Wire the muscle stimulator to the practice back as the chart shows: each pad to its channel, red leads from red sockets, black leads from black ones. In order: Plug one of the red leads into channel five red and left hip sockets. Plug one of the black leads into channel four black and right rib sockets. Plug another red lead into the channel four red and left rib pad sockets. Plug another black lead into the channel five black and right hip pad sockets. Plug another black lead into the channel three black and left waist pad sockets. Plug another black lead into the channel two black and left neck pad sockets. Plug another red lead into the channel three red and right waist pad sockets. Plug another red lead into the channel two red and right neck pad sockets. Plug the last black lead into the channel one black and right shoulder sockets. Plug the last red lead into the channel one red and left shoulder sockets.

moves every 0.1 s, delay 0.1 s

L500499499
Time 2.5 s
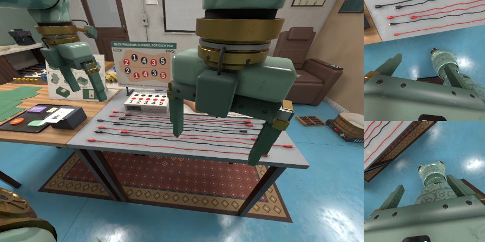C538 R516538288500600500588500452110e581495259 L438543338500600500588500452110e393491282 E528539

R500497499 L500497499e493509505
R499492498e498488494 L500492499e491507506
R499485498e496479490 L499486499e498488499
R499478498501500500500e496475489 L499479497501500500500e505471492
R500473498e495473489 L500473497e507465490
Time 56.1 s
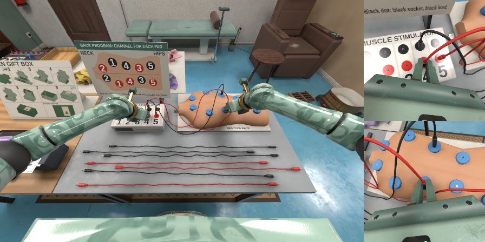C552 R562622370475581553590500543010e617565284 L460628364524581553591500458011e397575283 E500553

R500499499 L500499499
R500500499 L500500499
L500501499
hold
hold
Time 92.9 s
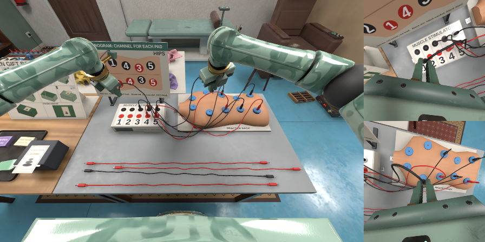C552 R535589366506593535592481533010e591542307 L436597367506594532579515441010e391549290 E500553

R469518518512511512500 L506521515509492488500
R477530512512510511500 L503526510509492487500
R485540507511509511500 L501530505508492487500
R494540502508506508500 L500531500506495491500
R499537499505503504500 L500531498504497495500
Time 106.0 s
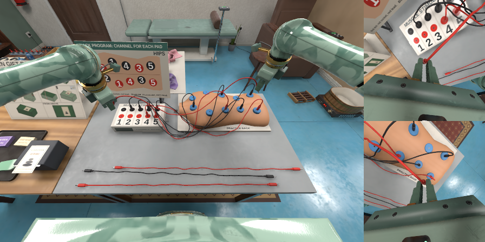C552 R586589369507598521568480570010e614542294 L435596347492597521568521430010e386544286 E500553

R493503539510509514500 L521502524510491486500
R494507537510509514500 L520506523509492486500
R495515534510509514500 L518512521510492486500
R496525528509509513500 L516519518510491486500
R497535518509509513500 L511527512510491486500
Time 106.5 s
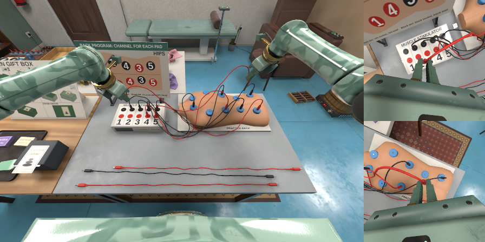C552 R583592390487592538583490555010e606547299 L446598360512592537583511445010e388551288 E500553

R499541508509509513500 L506533506509492487500
R501541502507507510500 L502535501507494491500
R501536499504503505500 L500533499504496494500
R500529498502501502500 L499528498502498497500
R499521498 L500520498
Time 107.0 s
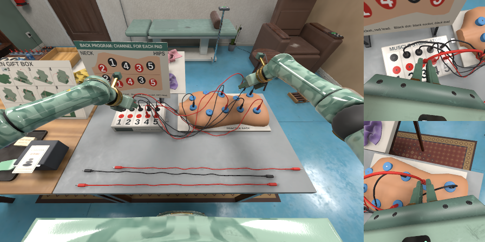C552 R583611396476582551590500543010e605560296 L449614364524582551591500458010e388562283 E500553

R499512498 L500511498
R500505499 L500506498
hold
hold
R500500499
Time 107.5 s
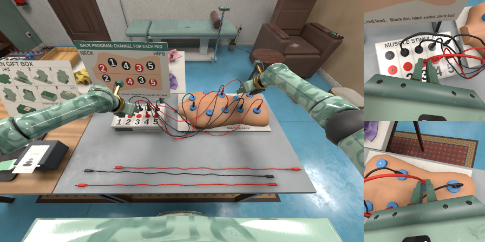C552 R583617395475582552590500543010e604563296 L450620364524582552591499458010e389565281 E500553

hold
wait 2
R500503498 L499503499
R501506497 L498508499
R501508497 L499510499
R501508498 L500509499
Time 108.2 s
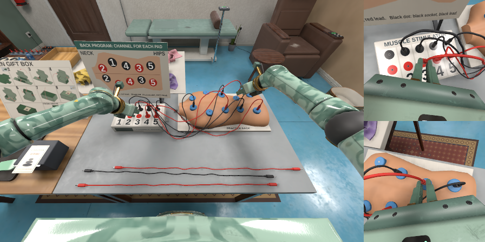C552 R583620395476582552590500543010e604564295 L449623364524582552591499458010e389566281 E500553

R500508499 L500509499
R500508500 L500509499
R500505500 L500505500
R500503499
hold
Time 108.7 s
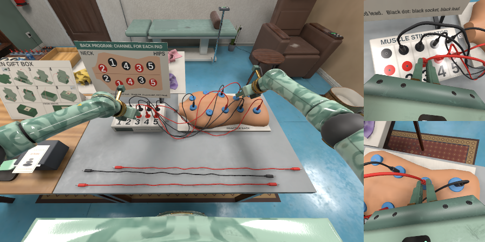C552 R584622395475582552590500543010e603565295 L449626364525582552591499458010e390568281 E500553

hold
R500510499 L500509499
R500516499 L500515499
R499515499 L499514499
R499514500 L499512500
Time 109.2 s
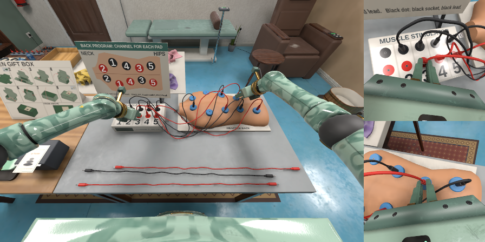C552 R584624395475581554591500543010e602566296 L449628365525581554591500458010e390569282 E500553

R499507500 L500507500
R500503499 L500502500
R500500499 L500499500
R500499499 L500498499
hold
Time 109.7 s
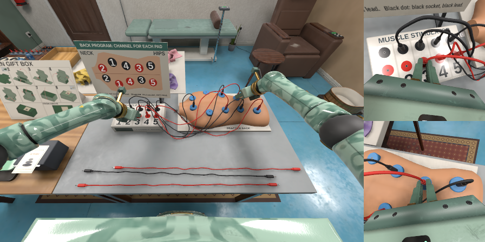C553 R584625394475582552590500543010e602566295 L449628363524582552591499458010e390569280 E500553

R500500499 L499499499
R500501499 L499500499
hold
hold
R500501499499500500513 L500500499500500501514
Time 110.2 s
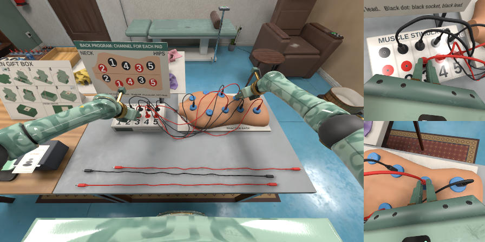C552 R583625395475582552590500543010e602566295 L449628364525582552591499458010e390569281 E500553

hold
hold
L500499500
R501493497 L498493497
R504483492 L496483492
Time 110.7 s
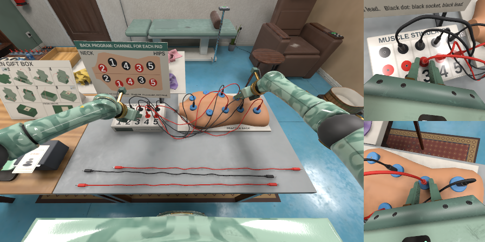C552 R583625394475582551590500543023e602566295 L449628363524582552591500458024e390569281 E500553

R508470485 L494470485500501500500
R510459479e535481482 L491459479499501501500
R511455477498497497500 L491458479496503505500
R511457478494494492500 L492466483493507510500
R510464477492492488500 L495476485491509513500
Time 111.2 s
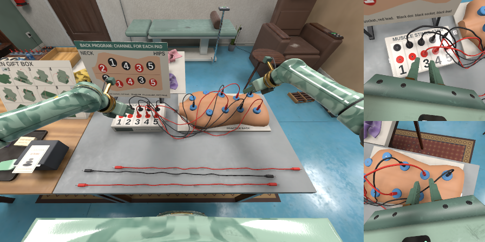C552 R588606385477584550589497545023e616559288 L445610355521585549589504455024e382560277 E500553

R511473473491490486500 L496483483490509514500
R513482468490490486500 L498487479490509514500
R515489464490490486500 L498490477490509515500
R515495462490490486500 L499493475490510515500
R514499462490490486500 L500497475490510515500
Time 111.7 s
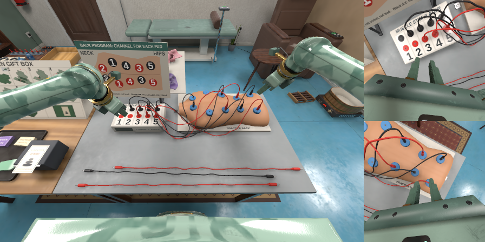C552 R595596366495595531577484562023e624548283 L443603343502596530576518437024e384551283 E500553

R514501462490490486500 L501499475490509515500
R514501462490490486500 L501500475490509514500
R514501462490490486500 L501502474490509514500
R514501462490491486500 L501505474490510515500
R515503462490491486500 L501507475490510515500
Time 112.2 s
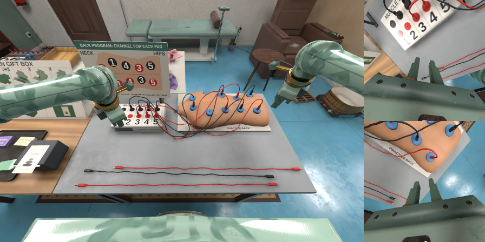C552 R602596348514598517561478576023e629545277 L443603330482597516560523423024e388548288 E500553

R515506462490490486500 L501509477491509515500
R514510463490490486500 L501512477491509515500
R513513464490491486500 L501514478490509515500
R512518466490491486500 L501515480490509515500
R512522468490490486500 L501517481490509514500
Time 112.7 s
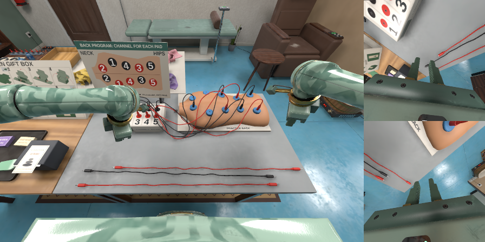C552 R609601329537593505541479589023e633544270 L443610318458591505538523411024e397546296 E500553

R511525470490490486500 L501518483491509514500
R510527472491490486500 L501519484491509514500
R509528474491491486500 L501519484491509514500
R509530475491491486500 L500520485491509514500
R508531476491490486500 L500521486491509514500
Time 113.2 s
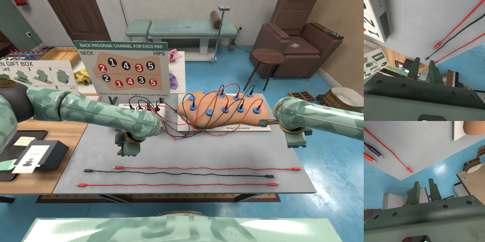C552 R615616314560580498519488597023e633549269 L443620309435576500517514402024e411548304 E500553

R508530477491490486500 L501521487491509514500
R508529478492492488500 L501521488492509513500
R507528479494494491500 L501520488493507511500
R506523482497496494500 L501518489495505507500
R504516487 L500515491
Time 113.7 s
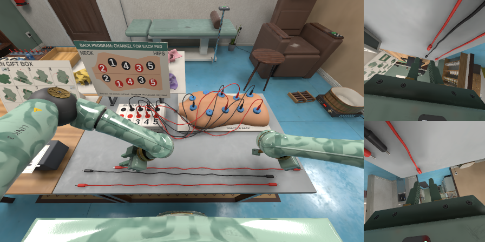C552 R619633301576565498503500600023e629560270 L443633302418558501500500400024e430558308 E500553

R502509492 L500509494
L500504497500500500500
hold
hold
hold
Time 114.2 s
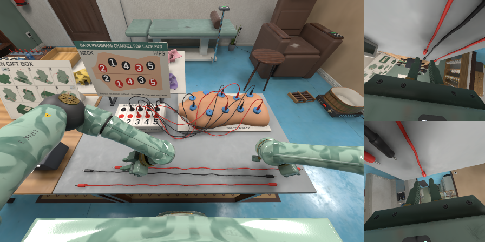C552 R620635299577564498502500600023e629561269 L444635301418557501499500400024e431561307 E500553

hold
R510503500499500500497 L490503500500500500493e488505496
R519508500 L480507500500501500500e478509492
R520512499 L477513500
R517515499 L481516500
R511512499 L489513500
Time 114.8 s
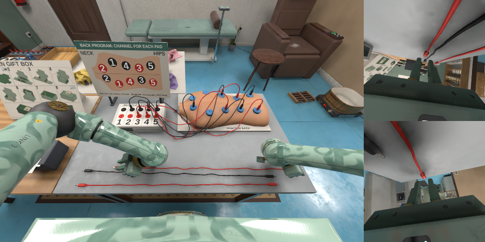C552 R628640299577564498503501600020e631561266 L435640301418558501498500400017e422566303 E500553

R504507499 L497507501
R500503500 L500503504
R499502500 L500501506
R499502500 L500501504
R500503499 L500503501
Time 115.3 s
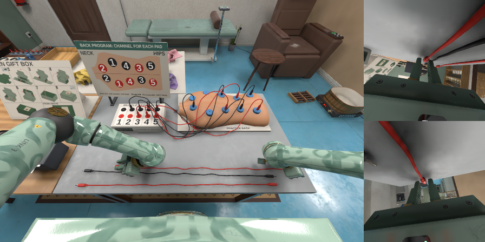C552 R629643299577564498502501600020e631562266 L434643303418558501498500400017e422568302 E500553

R500503499 L500504500
R500503500e499499503 L500503500
hold
L500501500
hold
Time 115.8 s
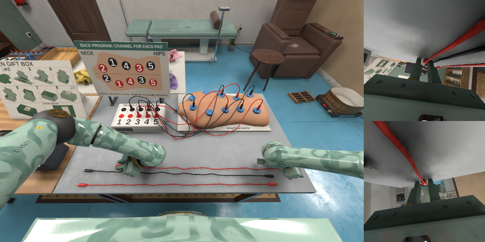C552 R629644299577564498502500600020e630562267 L434644303418558501498500400018e422569302 E500553

R500502500500500500480 L500501500500500500483
hold
R500502499
hold
hold
hold
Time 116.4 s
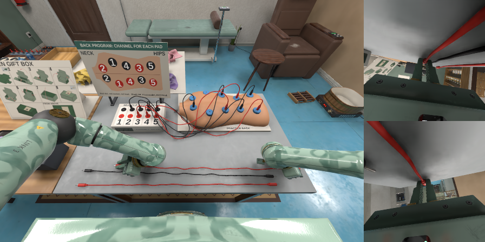C552 R629644300577564498502500600010e630562267 L434644303418557501498500400011e422569302 E500553

R494493503500500501500 L501492504501500499500
R487483509500500502500 L501482508501499498500
R481471516502502504500 L501472512504496494500e484477504
R476463520504505507500 L501469513506493490500
R474459522506507509500 L500469513507492488500
R474458524507507511500 L500470512508491487500
